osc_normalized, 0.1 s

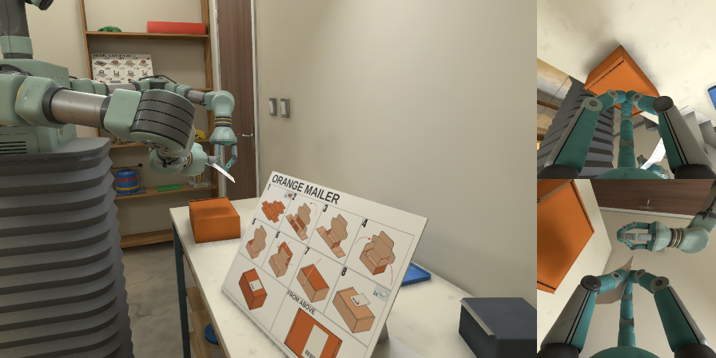R 470 52 246, 49 84 -23, 47 -3 88, 0, tips 0 -7 147, 5 4 146, -6 4 146. L 544 228 182, -9 -25 -97, 99 -16 -5, 0, tips 0 7 146, 6 -4 147, -7 -4 147. Base. Camera 355 -1090 451, 25 94 -23, 96 -27 -2

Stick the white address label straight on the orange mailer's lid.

[-0.042, 0.072, -0.092, 0.001, 0.018, 0.020, 0.95, 0.000, 0.000, 0.000, 0.000, 0.000, 0.000, 0.000, 0.000, 0.000, 0.000, 0.000, 0.000, 0.000, 0.000, 0.000, 1.00, 0.000, 0.000, 0.000, 0.000, 0.000, 0.000, 0.000, 0.000, 0.000, 0.000, 0.000, 0.000]
